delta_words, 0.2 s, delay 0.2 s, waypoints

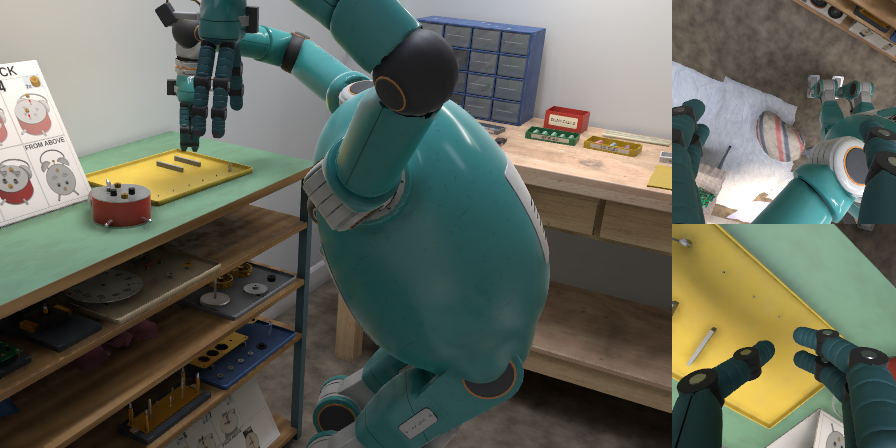R -288 454 1638, -2 100 1, 20 1 -98, 15, tips 0 -17 145, 12 16 147, -12 16 147. L -130 232 991, 0 100 0, 11 0 99, 126, tips 0 75 145, 12 -74 147, -12 -74 147. Base. Camera 559, 2 36 93, 100 -6 0

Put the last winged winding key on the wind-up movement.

R right 50 away 90 ccw 32 tipright 1 close 1t500501500i500500500m500500500 L right 0 tipaway 0 B500500500
